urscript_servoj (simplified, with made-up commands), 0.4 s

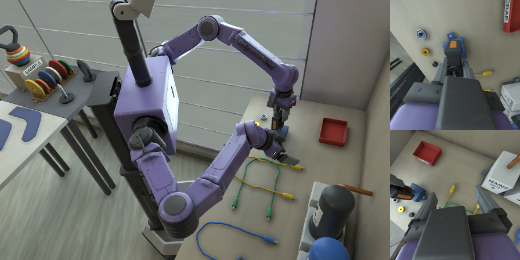R joints 105 71 75 129 -103 -67 74, 539 -212 1025, 68 16 -71, 23 -97 0, 94. L joints 126 -6 35 69 -6 -75 98, 565 10 980, 0 0 -100, 60 -80 0, 35. Torso joints 747. Base. Camera 325 -840 1838, -10 69 -72, 99 0 -14
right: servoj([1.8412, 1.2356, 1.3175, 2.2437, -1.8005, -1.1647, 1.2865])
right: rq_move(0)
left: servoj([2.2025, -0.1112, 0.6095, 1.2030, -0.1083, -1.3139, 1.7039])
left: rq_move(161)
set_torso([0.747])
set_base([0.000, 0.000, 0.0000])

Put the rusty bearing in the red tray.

right: servoj([1.8419, 1.2373, 1.3178, 2.2466, -1.8008, -1.1659, 1.2877])
left: servoj([2.2374, -0.1046, 0.6210, 1.1975, -0.0779, -1.3625, 1.7147])
left: rq_move(228)
